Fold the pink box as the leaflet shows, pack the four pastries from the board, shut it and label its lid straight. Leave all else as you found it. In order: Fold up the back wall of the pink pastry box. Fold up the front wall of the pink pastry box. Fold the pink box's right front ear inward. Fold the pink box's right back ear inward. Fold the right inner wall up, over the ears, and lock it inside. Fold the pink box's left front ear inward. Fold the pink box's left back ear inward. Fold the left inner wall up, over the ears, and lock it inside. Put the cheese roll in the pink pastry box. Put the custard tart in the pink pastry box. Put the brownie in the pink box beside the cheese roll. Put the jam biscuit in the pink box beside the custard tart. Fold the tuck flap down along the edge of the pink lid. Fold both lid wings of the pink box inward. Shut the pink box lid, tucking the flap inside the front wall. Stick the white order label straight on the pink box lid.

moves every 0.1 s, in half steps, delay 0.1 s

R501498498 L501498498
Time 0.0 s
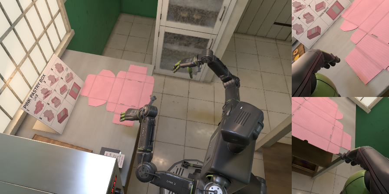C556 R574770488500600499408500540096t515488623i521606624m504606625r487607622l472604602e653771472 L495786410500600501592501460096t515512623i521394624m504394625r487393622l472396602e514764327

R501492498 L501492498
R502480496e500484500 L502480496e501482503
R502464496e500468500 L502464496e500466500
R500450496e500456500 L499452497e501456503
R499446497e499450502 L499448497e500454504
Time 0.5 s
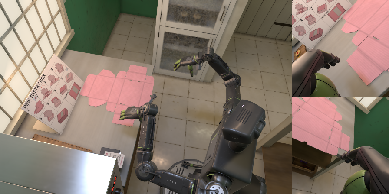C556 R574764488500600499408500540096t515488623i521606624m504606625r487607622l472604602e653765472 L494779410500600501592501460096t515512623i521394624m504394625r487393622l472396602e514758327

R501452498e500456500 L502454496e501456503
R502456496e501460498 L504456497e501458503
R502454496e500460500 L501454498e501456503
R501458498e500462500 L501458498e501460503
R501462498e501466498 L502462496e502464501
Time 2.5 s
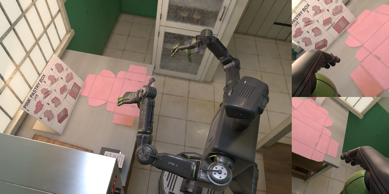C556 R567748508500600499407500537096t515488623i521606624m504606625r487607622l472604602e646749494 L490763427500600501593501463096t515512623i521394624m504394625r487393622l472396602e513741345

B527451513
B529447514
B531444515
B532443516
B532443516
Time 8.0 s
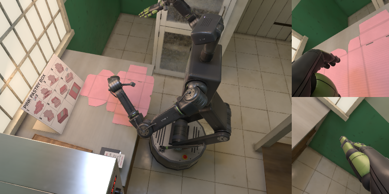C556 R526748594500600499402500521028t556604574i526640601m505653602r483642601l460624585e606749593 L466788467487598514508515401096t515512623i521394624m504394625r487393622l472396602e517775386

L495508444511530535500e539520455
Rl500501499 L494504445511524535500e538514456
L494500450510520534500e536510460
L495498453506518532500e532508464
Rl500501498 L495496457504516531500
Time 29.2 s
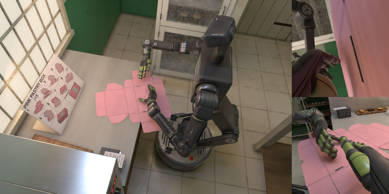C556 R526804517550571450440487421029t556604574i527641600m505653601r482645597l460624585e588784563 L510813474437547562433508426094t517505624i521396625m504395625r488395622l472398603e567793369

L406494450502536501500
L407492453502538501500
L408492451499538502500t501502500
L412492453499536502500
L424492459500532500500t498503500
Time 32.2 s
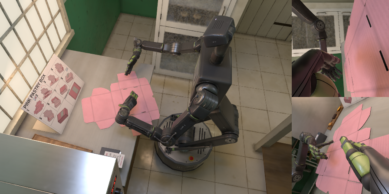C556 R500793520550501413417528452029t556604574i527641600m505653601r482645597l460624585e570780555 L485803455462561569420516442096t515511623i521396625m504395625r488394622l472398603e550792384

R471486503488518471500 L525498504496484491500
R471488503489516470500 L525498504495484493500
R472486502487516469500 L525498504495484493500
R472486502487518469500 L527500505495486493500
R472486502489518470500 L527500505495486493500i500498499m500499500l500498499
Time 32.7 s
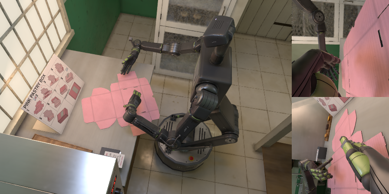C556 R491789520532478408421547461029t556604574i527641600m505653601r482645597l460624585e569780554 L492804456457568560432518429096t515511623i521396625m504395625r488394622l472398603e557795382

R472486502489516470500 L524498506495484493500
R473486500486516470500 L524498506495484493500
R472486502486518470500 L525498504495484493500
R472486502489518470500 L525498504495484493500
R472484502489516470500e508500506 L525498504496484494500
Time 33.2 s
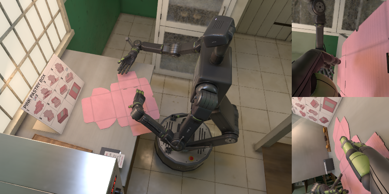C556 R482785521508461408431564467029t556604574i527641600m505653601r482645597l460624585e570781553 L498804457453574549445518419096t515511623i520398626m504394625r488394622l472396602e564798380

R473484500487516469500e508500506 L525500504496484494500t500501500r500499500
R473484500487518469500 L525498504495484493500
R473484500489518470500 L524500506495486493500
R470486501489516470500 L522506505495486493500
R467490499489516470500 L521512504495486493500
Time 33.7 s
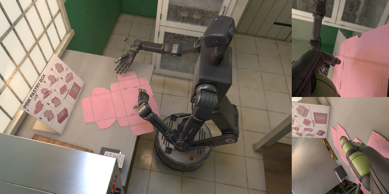C556 R473781522480452415448579468029t556604574i527641600m505653601r482645597l460624585e571781555 L504805458452579538459518411096t515512623i520398626m504394625r487393622l472396602e571800380

R454504494489516474500 L517516502496490494500e522508509
R443520489489514477500 L509516500e518506509
R450536488 L503516499500498500500
R467546490 L501516498
R488544494 L503516499
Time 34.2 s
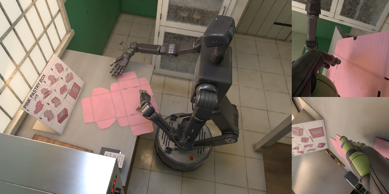C556 R460789520465450421458584466029t556604574i527642600m505653601r482645597l460624585e561777548 L506810458452581534464517408096t515512623i520398626m504394625r487393622l472396602e575801382

R499532497 L503514499
R504516500 L503508499
R504506500m500501500
R514504503501500498500m499501499
R526502506m499502497
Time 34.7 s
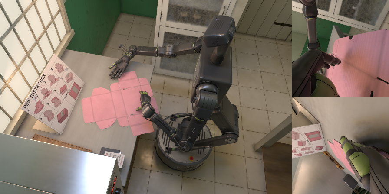C556 R460793520465450421457584466028t556604574i527642599m506652605r483643599l460624585e560777546 L506812458452581534464517408096t514512623i520398626m504394625r487393622l472396602e576801382

R535502511i500502497m498503496r499502498 Lt502499501
R537500515r498502498
R537502515m499503497r498503497 Lt503499501
R538502517m500503496r498503497
R541502516r498503496
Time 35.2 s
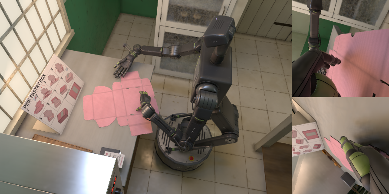C556 R469793523465450421457584466027t556604574i527641600m504652605r483644599l460624585e571783551 L506812458452581534464517408096t514513623i520398626m504394625r487393622l472396602e576801381

R541502516 Lt503499501
R539502515m499503496r497502498 Lt503499501
R540502514m499503495r497504495
R542504515 Lt504499501
R541504512r498504495e542506524
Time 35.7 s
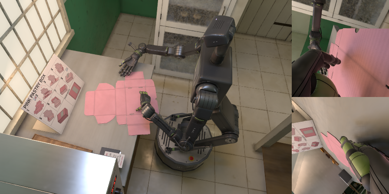C556 R479793527465449421457583466028t556604574i527641600m505652603r482643599l460624585e581787556 L506812458452581534464517408096t515513623i520398626m504394625r487393622l472396602e576801382

R542504510m498502497r499504494
R542504510m498503497r499504494
R543504508m498503496
R543506508r499505494
R544506507
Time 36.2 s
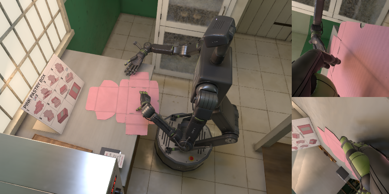C556 R489792530465449421457583465028t556604574i527641600m505652601r482643598l460624585e592789560 L506812458451581534464517408096t515512623i520398626m504394625r487393622l472396602e576801382

R544506507m498503497
R543506504
R540506505m498503498
R528506503m498503497
Rm498502498r498505494
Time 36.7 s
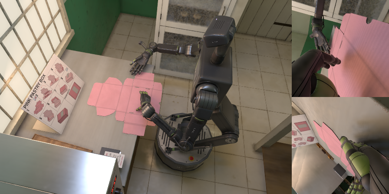C556 R498792531465449422457583465028t556604574i527641600m504653602r483644598l460624585e602789562 L506812458451581534464517408096t515512623i520398626m504394625r487393622l472396602e576801382

Rm498503497
Rm498503498
R502502501m499503497r498505495 L502500501502502501500
R490490502 L507482504504506506500
R479476503501496498500m499500500r498504495 L512466508506508514500r500501500
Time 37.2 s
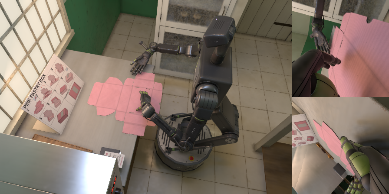C556 R497792531465449421457583465029t556604574i527641600m503654601r482647595l460624585e601789562 L507811458451579535462517409096t517512623i520398626m504394625r487393622l472396602e576801381

R471472503497492501500m500501498r498503495 L514474512509512522500t499500500
R468478502494488504500m501499501r501498503 L518492514509514527500t497500500i501497499m500501500
R468486497493486505500r502497504 L520500513508514529500
R468490497492486507500m501500500r502496505 L520502513508514529500t499499500l500501500
R470492498492486507500m500499500 L520504513508514529500i500497499e533500497
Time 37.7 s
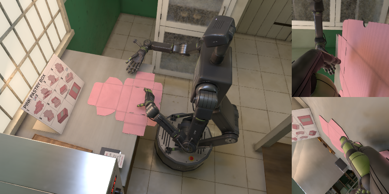C556 R489787532475444421458580456027t556604574i527641600m504652605r482646597l460624585e585786560 L511807463438563547447512416096t515511623i521398626m504395625r488394622l472396603e582801378

R471494499493486505500 L520508514509514527500t500498500i500498499m500501500r500501500
R473502500493488505500m500499500 L516516513508514524500t499500500i500497499l500501501
R479508498494490504500m500504495 L513524509506510519500
R488514496 L510530503504506511500t500501500
R497518496 L506526501500502504500l500499500
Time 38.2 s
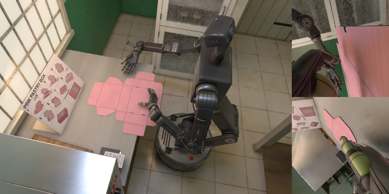C556 R483788532486438423460575447026t556604574i527641600m504649607r482645597l460624585e569779555 L514812466433547557437505422096t515511623i521397625m504395625r488395622l472398603e589800377

R503512499500500500500 L504514500496500504500
Rm500504495 L504500500492500507500
L504494500489498508500
L504496500489498508500
L505498498490498506500
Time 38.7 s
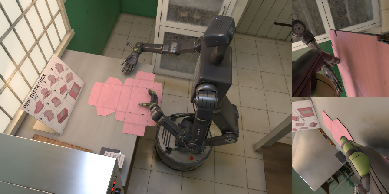C556 R483790532486438423460575447027t556604574i527641600m504650606r482645597l460624585e568779554 L515813466430547553438496422096t515511623i520397625m504395625r488395622l472398604e590800377

Rm500499500 L505498498489498508500
Rm500503496 L504500500489496508500
L504500500491496509500i503498500
hold
L503502499497500501500i504499500
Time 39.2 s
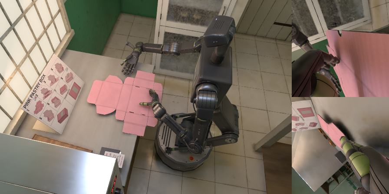C556 R483790532486438423460575447027t556604574i527641600m504650606r482645597l460624585e568779554 L516813466425546548441487421096t515511623i519396624m504395625r488395622l472398604e591801378

Li504499500
Li505499500
Rm500499500
Rm500503496 L503506499497500501500
L503508499
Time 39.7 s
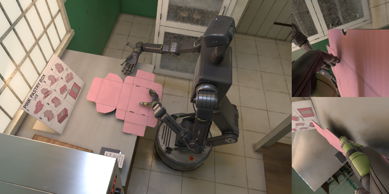C556 R483790532486438423460575447026t556604574i527641600m504648608r482645597l460624585e568779554 L516813466425546548441486421096t515511623i521396625m504395625r488395622l472398604e591801378

L503510499497500501500i504499500
L501508498
L501506498
hold
hold
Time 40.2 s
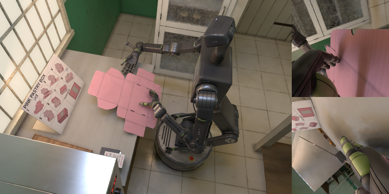C556 R483790532486438423460575447027t556604574i527641600m504650606r482645597l460624585e568779554 L516814466425546548441486421096t515511623i521395625m504395625r488395622l472398604e591801378

R491500473
R482500448 Lt501499500
R477498439
R479498440 L501506498497500501500i503499500
R479498440
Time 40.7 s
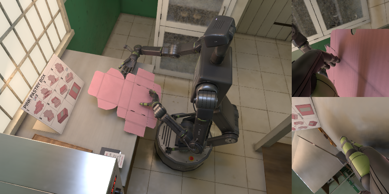C556 R478790520486438423460575447027t556604574i527641600m504650606r482645597l460624585e567781549 L516814466425546548441486421096t515511623i521395624m504395625r488395622l472398604e592801378

R482498442501498503500
R493496447504492513500 Li503500500
R507494456506488523500
R516490468508484529500 L499504497502502496500e499502502
R523490480510482530500 L497504496505504494500
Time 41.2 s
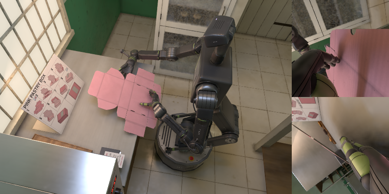C556 R478789506502440420454571446027t556604574i527641600m504650606r482645597l460624585e562781543 L516814466426546549440487421096t515511623i521396625m504395625r488395622l472398603e592801378

R526488489511480532500 L495502497508504493500t502498500
R526488493508482533500t499500500 L495502497509502491500t503497500
R525486495505482534500 L494502499509502491500t504495501
R526488497505482534500t501500501 L494504499509504491500
R527488500505484534500t502499501 L494506499512504490500t507495502i499498500
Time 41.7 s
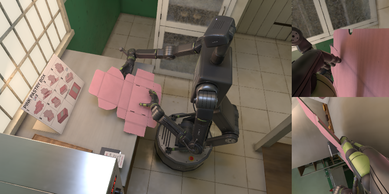C556 R486787505533452419443558442027t556604573i527642600m504650606r482645597l460624585e556775542 L515814466430547554438497421096t510511622i524397625m504395625r488395622l472398603e590800377

R530490499505484534500 L494508499512502490500t509495502i498498499
R530492499507484535500t498500502 L493510501511502488500t512496502i498499500
R530492499506486537500t498500502 L493512501511502488500t515497502
R532494498506486537500t498500502i500501499 Lt518498501
R534496499506486537500i500501498m500503495e512506515 Lt519498501
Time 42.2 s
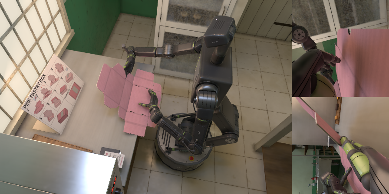C556 R495786505556472422434541437027t555604574i527642599m504651606r482645597l460624585e556775544 L515814466432546557438506422096t506509622i521397625m504395625r488395622l472398603e590800377

R534500499504486536500t498500501i500501497m500503495e514506516 Lt521498501
R532500498504486536500i500501497m500503495e516506513 Lt522499501
R535504498504488536500t501499501i501502496m501503495 Lt523499501
R535506498506488537500i501502496m501503494 Lt522498501
R534508499506488537500t503499500i502502496m501503494 Lt519499500
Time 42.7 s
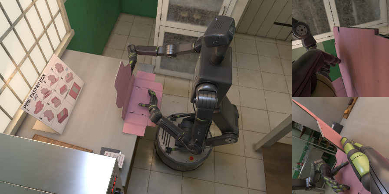C556 R505789505570498429431521431028t554604575i526642599m505652604r482645597l460624585e561778548 L514814466432546557438506422096t514508623i521397625m504395625r488395622l472398603e589800377

R532510498506490537500i502502495m500500499 Lt516500500
R532512498509492536500t502499500
R533512497511492535500t503499500i500501497m500501498
R533514497511492535500t502499500i499500501m499502497
R530518497511494535500m499503496 Lt513500499
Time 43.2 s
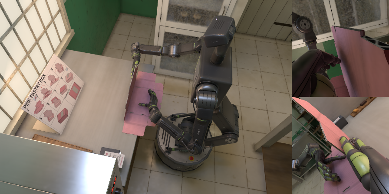C556 R513793505571529436432504426030t557603575i527645594m505651605r482645597l460624585e569782552 L514814466433546558438506422096t514508624i521397625m504395625r488395622l472398603e589800377

R530518495511494535500 Lt512500499
R529520497514494534500m499503496 Lt510500500
R526522497514494534500t499500500m499503496 Lt506499500
R526522497514494534500m499502495 L501508498503500495500t509500500i500498499
R524524497515494532500m499502495 Lt503499500
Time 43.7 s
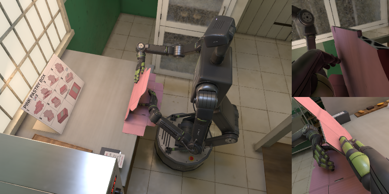C556 R520800505559559445437491423031t556603574i527644596m504654602r482645597l460624585e579786556 L514815466433546558438507422096t512508623i521397625m504395625r488395622l472398603e589800377

R521524497514494530500t501500500m500502496 Lt507499500i500497499
R513514500508496520500t502500500m500500501 Lt507499500
R504504500504498506500t499501500i500498502m500498504 L499504497t507499500i501496499
Rm500498503 Li501497499
hold
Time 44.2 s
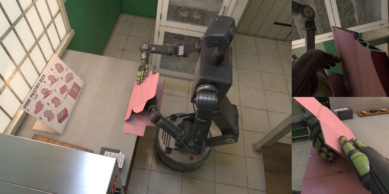C556 R523804505551570451441487420030t557604574i527644596m504654601r482645597l460624585e584787558 L514815466433547558438508422096t511507623i521395624m504395625r488395622l472398603e589800377

Ri500498502 Lt508500500
R498498499 L497504501
R490498502t501499500i500498503 L490504502
R487500503i500498503 L487506503i500501500
Rt499500500 L491506500
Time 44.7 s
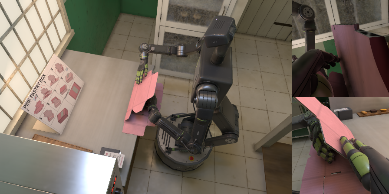C556 R521804506551570451441487420030t556604574i527644597m504653602r482645597l460624585e582786557 L513815466433547558438508422096t511507623i521394624m504395625r488395622l472398603e588801377

Rt499500500 Li500502501
Ri499498502
hold
Rt501500500 L499500484
Ri498499502 L501492453
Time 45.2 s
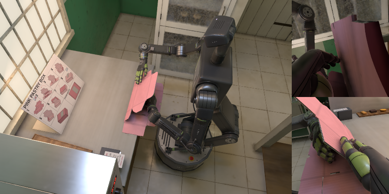C556 R521804506551570451441487420030t555604574i527643597m504653602r482645597l460624585e582786557 L513815465433547558438508422095t512506623i521396625m504395625r488395622l472398603e588800376

L503488423t507501500
Ri499499501 L504490403500500500500t503501500e528470445
L502492395t502500500
Ri500498502 L502492395499498502500t499501501
Ri500500499 L502492395t499503501
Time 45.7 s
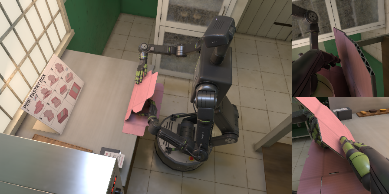C556 R521804506551570451441487420029t556604574i526641600m504653602r482645597l460624585e582786557 L513812440433547558438507422096t517507623i521396625m504395625r488395622l472398603e595792362

L501492397497498501500t499504500
L496492402495494497500t501503500
Ri499502497 L489492407494486490500t499502500
Ri499502496 L483490424491480482500i500499500m500499500r500499500
Ri499502496 L477492444489476477500
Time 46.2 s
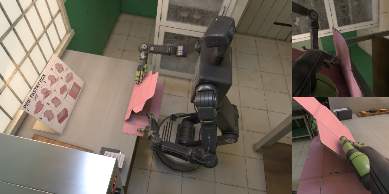C556 R521804505551570451441487420028t556604574i526641600m504653602r482645597l460624585e582786557 L511811414432554549446507416096t516510623i521396625m504395625r488395622l472398603e599783351

Ri500502495 L473494460489476477500
Ri500503494 L476494468490476475500
Ri501503494 L474494471489476474500t500501500l500498499
Ri501501498 L475494474488476476500
Ri500498503 L475494474489476477500
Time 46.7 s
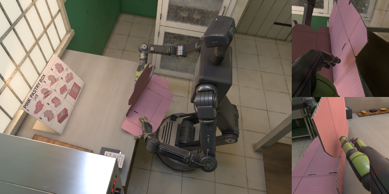C556 R521804505552570451441488420030t556604574i527645593m504653602r482645597l460624585e582786557 L503810404439574527468509406096t515512623i521396625m504395625r488394622l472397603e593776345

Ri500498504 L475494474490476475500
R509504500503498508500i500498504 L473494473490476475500i500498499m500499500r500499500
R521516499509496518500i500500501 L474494476489476477500
R527526500514496525500 L474498476489476477500
R524528501515494528500i500501499 L475500474490476475500
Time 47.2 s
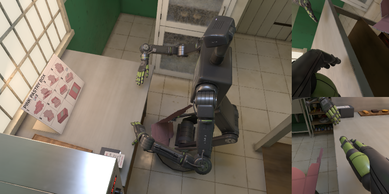C556 R524808505544579457444486418029t556604574i527643597m504653602r482645597l460624585e587787559 L496810396454588507492504400096t515512623i521398626m504394625r487393622l472396602e582769340

R517528502515492528500 L481510479492480480500
R507528504516492526500 L490526488494488490500
R502520505511494519500 L497526496497496496500
R501508503504496511500 L502512501
Li500495499
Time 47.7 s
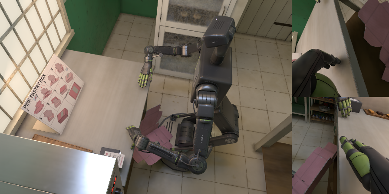C556 R525815506529590468452485413030t556604574i527644597m504653602r482645597l460624585e592788560 L494814392462593499503500400096t515512623i520398625m504394625r487393622l472396602e578768340

Li501495498
Li502495498
hold
hold
Lt500501500
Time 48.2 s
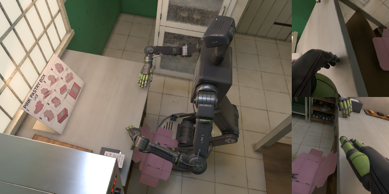C556 R525815506529590468452485413030t556604574i527644597m504653602r482645597l460624585e592788560 L494815392462593499503501400096t515512623i520392623m504394625r487393622l472396602e578768340

hold
Li502500501
hold
Li502502501
hold
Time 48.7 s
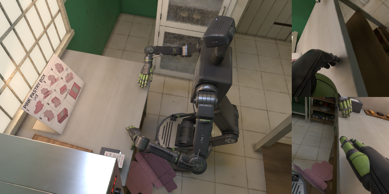C556 R525815506529590468452485413030t556604574i527644597m504653602r482645597l460624585e592788560 L494815392462593499503500400096t515513623i521393624m504394625r487393622l472396602e578768340

Li502502500
hold
Li502502501
hold
hold
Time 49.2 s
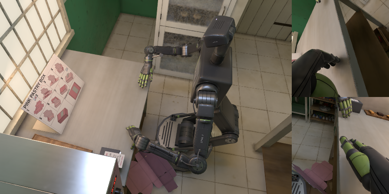C556 R525815506529590468452485413030t556604574i527644597m504653602r482645597l460624585e592788560 L494815392462593500503501400096t515513623i521394624m504394625r487393622l472396602e578768340

hold
hold
Li501502501
hold
Li501503501
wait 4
Li501504501
hold
hold
hold
